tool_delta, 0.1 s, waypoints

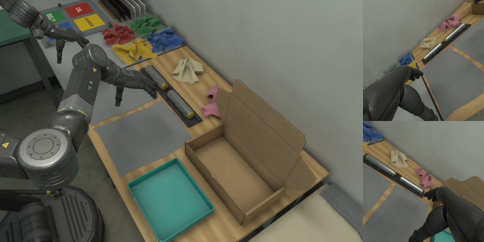R -155 647 664, 0 100 0, 88 0 47, 96, tips 15 -12 123, 21 106 124, 4 106 125, -13 107 122, -28 104 102. L -415 653 896, 0 100 0, -88 0 -47, 96, tips 15 12 123, 21 -106 124, 4 -106 125, -13 -107 122, -28 -104 102. Base. Camera 841, 0 76 65, 100 0 0

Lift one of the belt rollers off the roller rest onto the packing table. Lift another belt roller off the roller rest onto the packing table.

R498502502500500500500t500500500i500500500m500500500r500500500l500500500 L501498500 B579474542
